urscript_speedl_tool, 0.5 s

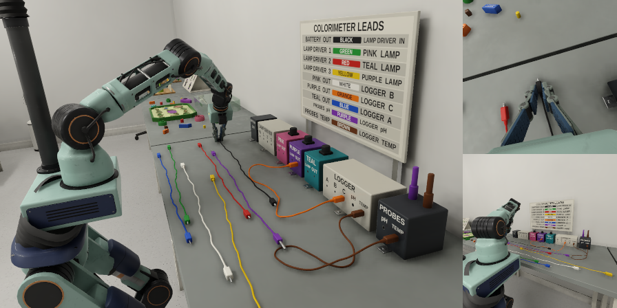R -92 462 1552, -13 86 50, 97 0 26, 13. Base. Camera 1266, -2 33 94, 100 7 0

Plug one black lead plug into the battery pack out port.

speedl(in_tool([0.043, 0.010, -0.080, -0.10, -0.01, 0.13]), a=5)
rq_move(255)
set_base([0.000, 0.000, 0.000])
